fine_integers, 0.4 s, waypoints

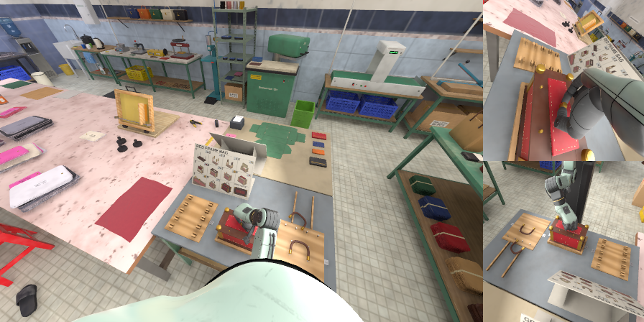R 417 161 142, 0 0 -100, 45 90 0, 3, tips 23 39 129, 25 68 130, 8 54 75, -14 52 67. Base. Head 23 46. Camera 103 32 940, 64 27 -72, 39 -92 0
41663,16069,14218,7196,30570,6,329,2345,3879,12870,2483,6806,13043,812,5431,7533,-1358,5196,6716,0,0,0,4012,7985

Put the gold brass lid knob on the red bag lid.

41661,16035,14440,7200,30579,-10,338,2354,3775,12875,2469,6924,13047,814,5433,7524,-1357,5205,6718,-2,0,3,4005,7985
